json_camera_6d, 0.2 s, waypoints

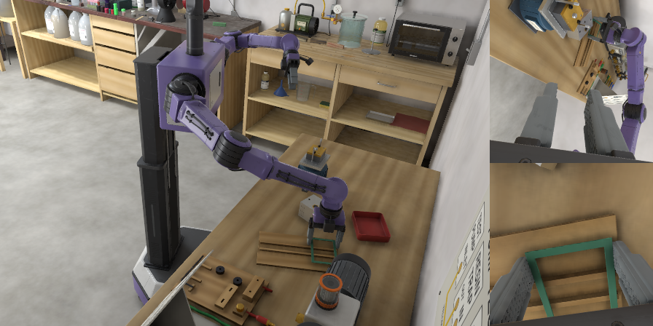R 258 258 1327, -6 85 53, 99 11 -6, 82. L 202 -329 1682, 2 92 -39, 10 -39 -92, 30. Base. Camera 934, 6 -85 -53
{"right": {"position": [0.258, 0.258, 1.327], "rotation": [0.106, -0.521, 0.847, 0.993, 0.105, -0.060], "gripper": 0.082}, "left": {"position": [0.202, -0.329, 1.682], "rotation": [0.995, 0.021, 0.101, 0.101, -0.385, -0.917], "gripper": 0.030}, "base": [0.000, 0.000, 0.000]}

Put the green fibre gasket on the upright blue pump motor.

{"right": {"position": [0.261, 0.223, 1.321], "rotation": [0.115, -0.520, 0.846, 0.992, 0.110, -0.067], "gripper": 0.078}, "left": {"position": [0.202, -0.329, 1.683], "rotation": [0.995, 0.021, 0.101, 0.101, -0.385, -0.917], "gripper": 0.030}, "base": [0.000, 0.000, 0.000]}
